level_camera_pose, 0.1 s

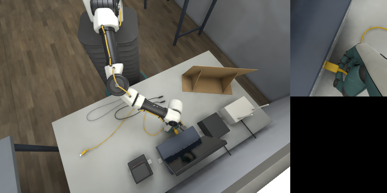R 197 860 136, 58 81 -10, -76 50 -42, 0, tips 16 39 106, 20 49 107, 7 44 65, -10 40 58, -21 41 52. Base. Camera 1682, 1 92 39, 100 -1 0
R549715284558581490424550458000t500500500i500500500m500500500r500500500l500500500 B500500500

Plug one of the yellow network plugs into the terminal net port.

R550714282558581490424549458001t503511494i502489492m500501499r499501499l500501499
